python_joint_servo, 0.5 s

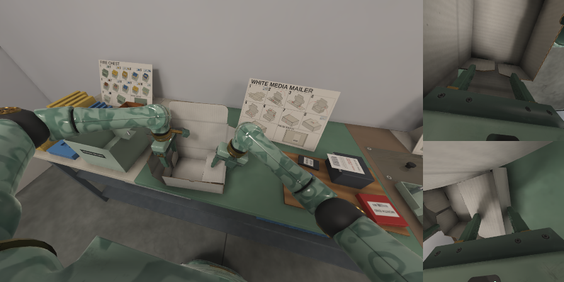R joints 53 4 -57 81 89 -107 87, 459 64 928, -3 36 -93, 9 -93 -36, 59. L joints 83 55 -96 104 107 -92 -9, 447 284 943, 0 -1 -100, -100 -6 0, 76. Torso joints 384. Base. Head 14 46. Camera 128 20 1422, 68 17 -72, 25 -97 0
right.servo_j([0.928, 0.069, -0.988, 1.412, 1.548, -1.862, 1.520])
right.gripper.move(0.059)
left.servo_j([1.456, 0.967, -1.670, 1.819, 1.874, -1.602, -0.161])
left.gripper.move(0.076)
torso.move(0.384)
base.move(0.000, 0.000, 0.000)
head.move(0.251, 0.798)

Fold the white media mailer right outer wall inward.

right.servo_j([0.996, -0.072, -1.146, 1.192, 1.471, -1.999, 1.633])
right.gripper.move(0.027)
left.servo_j([1.509, 0.983, -1.664, 1.852, 1.937, -1.660, -0.129])
head.move(0.249, 0.799)
